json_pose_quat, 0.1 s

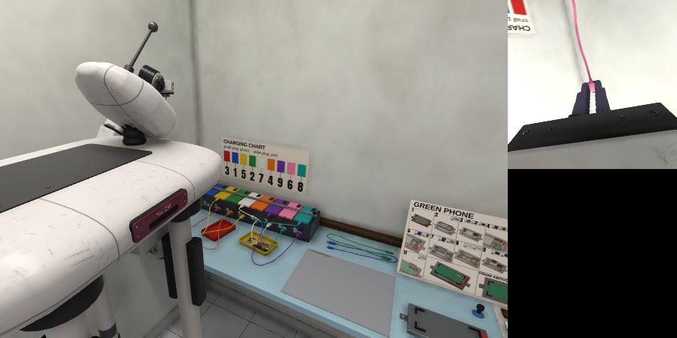R 749 341 649, 86 36 -36, -39 92 -1, 11. Base. Camera -324 -475 752, 89 31 -34, 34 -94 2
{"arm": {"position": [0.749, 0.341, 0.649], "rotation": [0.555, -0.169, 0.807, 0.109], "gripper": 0.011}, "base": [0.000, 0.000, 0.000]}

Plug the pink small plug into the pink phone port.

{"arm": {"position": [0.742, 0.323, 0.659], "rotation": [0.557, -0.155, 0.810, 0.099], "gripper": 0.000}}
